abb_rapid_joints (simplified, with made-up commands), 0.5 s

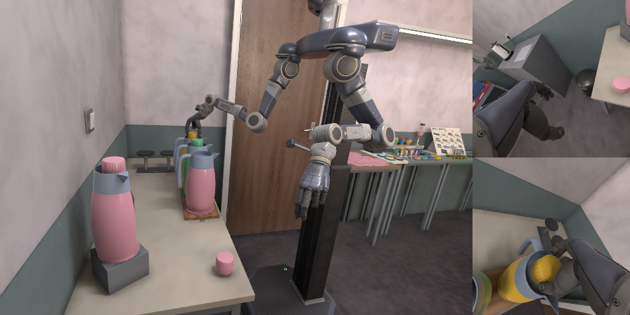R joints -3 29 50 83 -18 -65 -7, 497 -473 315, 0 0 -100, 74 -67 0, 53, tips 16 11 125, 24 79 125, 6 79 125, -9 41 57, -21 41 52. L joints -17 -36 43 119 4 -59 34, 270 417 290, -1 0 -100, -67 -74 1, 67, tips 15 -6 124, 24 -87 125, 7 -87 125, -10 -41 65, -22 -39 59. Torso joints 829. Base. Camera 668 1004 635, -28 -92 -29, -96 27 8
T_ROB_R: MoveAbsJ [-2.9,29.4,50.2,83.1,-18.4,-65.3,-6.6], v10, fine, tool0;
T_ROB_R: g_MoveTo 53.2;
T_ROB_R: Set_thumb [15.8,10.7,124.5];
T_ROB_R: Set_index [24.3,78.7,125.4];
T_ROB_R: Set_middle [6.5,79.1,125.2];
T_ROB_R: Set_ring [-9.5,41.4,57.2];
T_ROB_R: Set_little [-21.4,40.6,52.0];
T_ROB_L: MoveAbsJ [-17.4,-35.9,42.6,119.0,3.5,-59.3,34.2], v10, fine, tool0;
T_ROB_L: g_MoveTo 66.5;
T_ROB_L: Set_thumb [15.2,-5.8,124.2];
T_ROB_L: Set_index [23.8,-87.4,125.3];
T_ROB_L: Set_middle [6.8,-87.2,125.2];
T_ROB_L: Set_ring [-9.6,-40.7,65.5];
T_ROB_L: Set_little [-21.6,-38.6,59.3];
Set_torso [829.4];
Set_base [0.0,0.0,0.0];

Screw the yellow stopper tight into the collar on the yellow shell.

T_ROB_R: MoveAbsJ [-9.2,37.8,52.0,73.1,-54.7,-70.8,45.8], v80, fine, tool0;
T_ROB_R: g_MoveTo 38.3;
T_ROB_R: Set_thumb [18.0,43.2,117.5];
T_ROB_R: Set_index [22.0,63.2,122.6];
T_ROB_R: Set_middle [5.9,64.8,121.3];
T_ROB_R: Set_ring [-10.5,42.3,56.5];
T_ROB_R: Set_little [-21.4,41.4,51.4];
T_ROB_L: MoveAbsJ [-17.3,-36.0,42.5,119.1,3.5,-59.3,34.3], v10, fine, tool0;
T_ROB_L: Set_thumb [15.4,-5.9,124.3];
T_ROB_L: Set_index [23.7,-88.1,125.2];
T_ROB_L: Set_middle [6.7,-86.6,125.2];
T_ROB_L: Set_ring [-9.7,-40.8,65.2];
T_ROB_L: Set_little [-21.4,-38.7,58.9];
